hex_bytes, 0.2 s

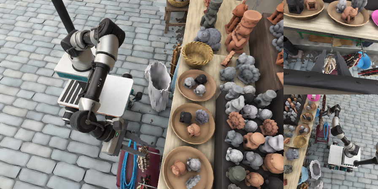R -24 699 152, 68 71 -17, -24 0 -97, 33. Camera 1669, -3 86 51, 100 4 0

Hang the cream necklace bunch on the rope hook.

8257A97DA800800800FFF
